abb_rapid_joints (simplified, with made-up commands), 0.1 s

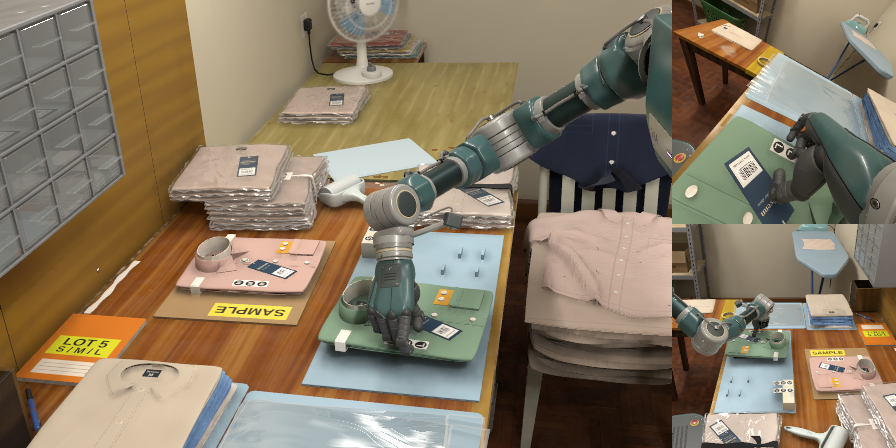R joints 47 28 -66 89 79 -62 -27, 470 40 40, -21 2 -98, 23 97 -3, 29, tips 16 17 107, 16 77 108, 6 43 74, -10 40 66, -21 39 59. Torso joints 732. Base. Camera 465 1166 796, 9 -90 -43, -100 -7 -7
MoveAbsJ [47.0,28.5,-66.0,88.6,79.3,-61.9,-27.1], v10, fine, tool0;
g_MoveTo 28.5;
Set_thumb [15.9,16.5,106.7];
Set_index [16.3,76.7,108.0];
Set_middle [6.1,43.4,74.2];
Set_ring [-9.7,40.3,66.1];
Set_little [-21.3,39.3,59.3];
Set_torso [732.3];
Set_base [0.0,0.0,0.0];

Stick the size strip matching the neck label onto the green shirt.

MoveAbsJ [45.8,30.6,-65.6,93.7,72.8,-58.9,-15.9], v300, fine, tool0;
g_MoveTo 28.8;
Set_thumb [15.8,15.4,106.5];
Set_index [16.2,76.4,108.0];
Set_middle [6.1,43.4,73.5];
Set_ring [-9.8,40.3,66.3];
Set_little [-21.0,39.4,58.5];
Set_base [0.0,-0.1,0.0];
